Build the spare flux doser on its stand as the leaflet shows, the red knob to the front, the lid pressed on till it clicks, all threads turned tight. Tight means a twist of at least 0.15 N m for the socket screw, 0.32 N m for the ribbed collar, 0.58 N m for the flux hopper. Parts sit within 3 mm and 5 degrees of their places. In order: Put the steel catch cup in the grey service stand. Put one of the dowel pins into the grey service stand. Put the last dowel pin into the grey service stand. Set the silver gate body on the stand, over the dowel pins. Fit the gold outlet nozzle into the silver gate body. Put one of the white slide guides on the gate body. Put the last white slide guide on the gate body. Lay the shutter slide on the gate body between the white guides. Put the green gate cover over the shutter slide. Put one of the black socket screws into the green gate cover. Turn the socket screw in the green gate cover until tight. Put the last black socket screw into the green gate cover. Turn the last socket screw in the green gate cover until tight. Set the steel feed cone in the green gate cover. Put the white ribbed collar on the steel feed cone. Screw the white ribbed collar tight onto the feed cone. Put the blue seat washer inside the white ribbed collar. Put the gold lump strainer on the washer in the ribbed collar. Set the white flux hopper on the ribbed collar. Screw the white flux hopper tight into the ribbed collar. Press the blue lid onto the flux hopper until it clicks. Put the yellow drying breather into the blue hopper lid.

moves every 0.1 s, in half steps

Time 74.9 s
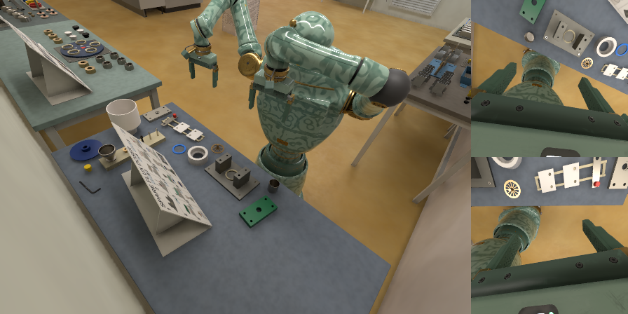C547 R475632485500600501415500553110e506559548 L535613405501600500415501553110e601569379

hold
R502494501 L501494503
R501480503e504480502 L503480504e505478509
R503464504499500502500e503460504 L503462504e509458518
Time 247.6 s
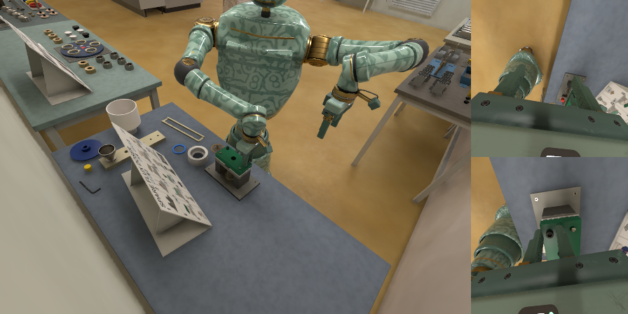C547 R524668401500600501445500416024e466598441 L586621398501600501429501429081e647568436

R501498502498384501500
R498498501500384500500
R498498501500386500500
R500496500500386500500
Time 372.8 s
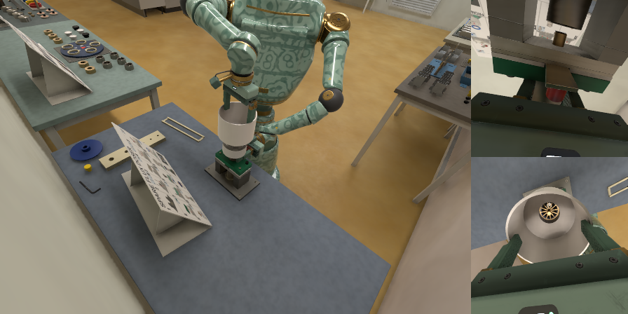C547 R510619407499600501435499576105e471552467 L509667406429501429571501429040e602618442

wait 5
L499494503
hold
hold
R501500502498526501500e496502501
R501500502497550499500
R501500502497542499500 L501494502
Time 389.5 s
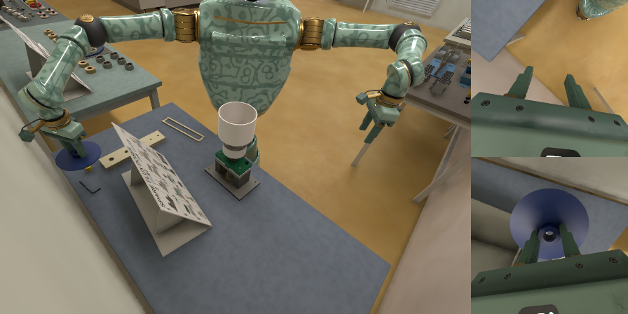C547 R380647383500600501404499528035e389574452 L618621395500600501514499599056e651563459

hold
hold
hold
R500472502
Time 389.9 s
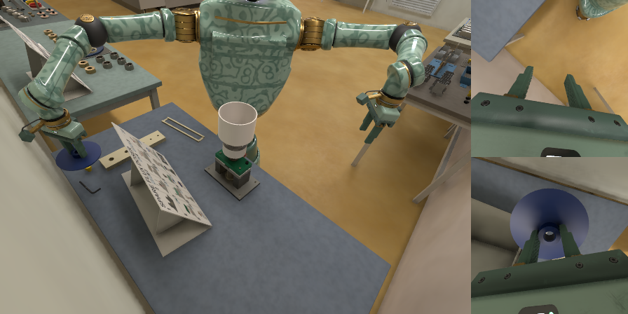C547 R380647383500600501404499528035e389574452 L618621394500600501514499599056e651563459

R504440502
R508410501
R514392505
R526380506
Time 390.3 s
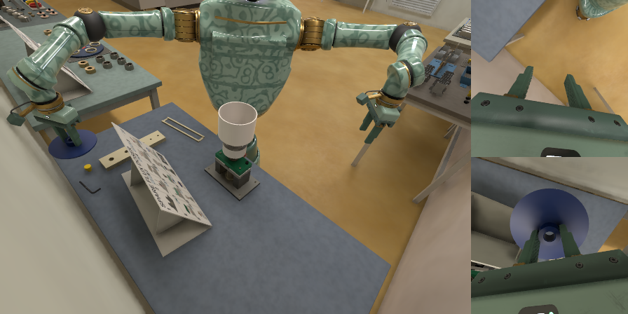C547 R381631383499600500404499528035e387570455 L618622394500600501514499599056e651563459

R543382509
R561394514502498500500
R579406519e503464510
R596428524e504464506
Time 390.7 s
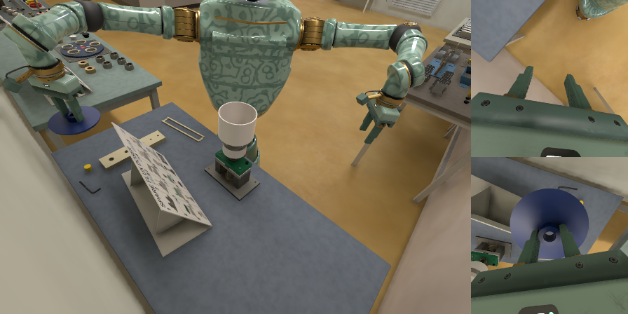C547 R393609386499600500404499527035e387563457 L618622394500600501514499599056e651563459

R610450527
R620472528
R624486528502498498500
R624494528
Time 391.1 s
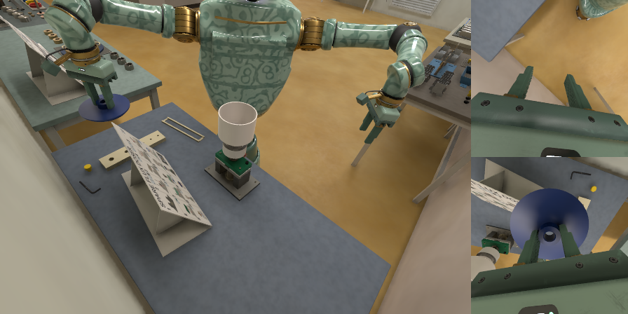C547 R416602391498600501404498527035e389558457 L618622394500600501514499599056e651563459

R626494530
R626494530500500498500
R624496530
R626496530
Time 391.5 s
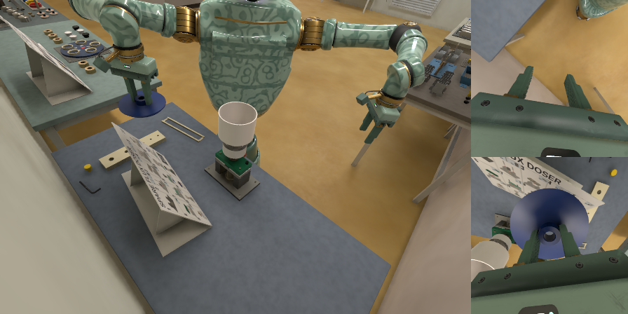C547 R441601397498600500404498527035e394552451 L618622394500600501514499599056e651563459

R626494530500498498500
R626494530
R626494530
R626496528
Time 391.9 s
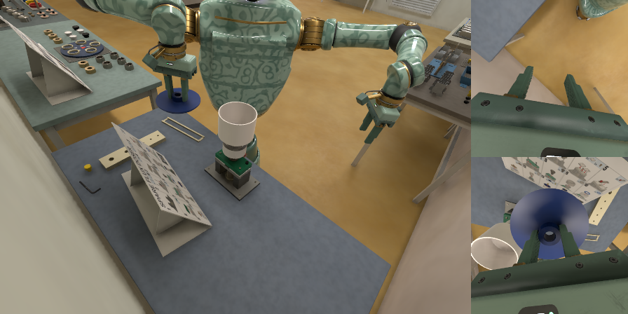C547 R467600403498600500403498526035e405543440 L618622394500600501514499599056e651563459

R624498528
R624502530
R616506528
R588514522
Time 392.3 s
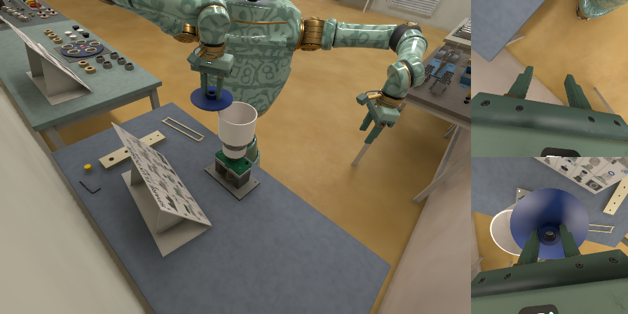C547 R491601408498600500403498526035e424536430 L618622394500600501514499599056e651563459

R557520516502498496500
R529514508
R510506503500500498500
hold
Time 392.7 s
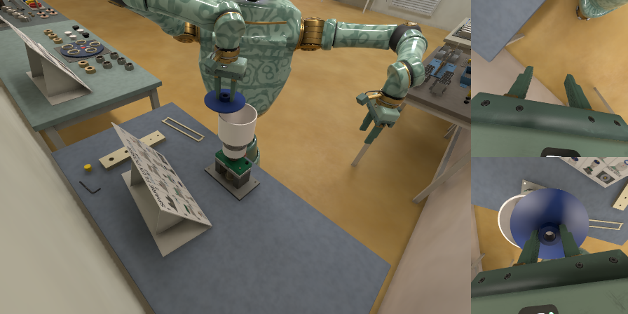C547 R499604410500600500403500525035e430536426 L618622394500600501514499599056e651563459

hold
hold
hold
R522504495
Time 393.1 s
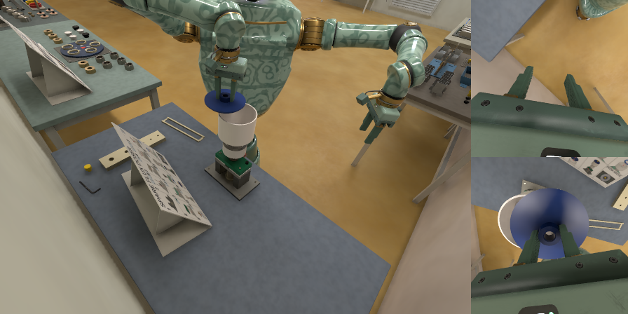C547 R499604410499600500403500525035e430536426 L618622394500600501514499599056e651563459

R543510489
R553516486
R547520487
R530524492
